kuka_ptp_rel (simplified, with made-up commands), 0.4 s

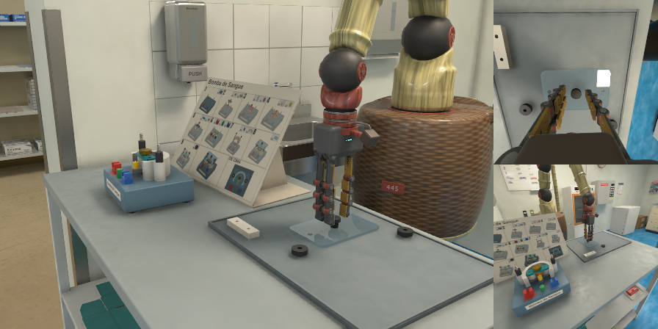R joints 0 17 41 95 0 27 108, 533 2 52, -1 0 -100, -95 31 0, 42. Torso joints 313. Camera 1337 393 401, -76 -58 -28, -61 79 0

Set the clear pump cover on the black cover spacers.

PTP_REL {A1 -0.04, A2 0.59, A3 0.37, A4 -0.20, A5 0.00, A6 -0.79, A7 0.04}
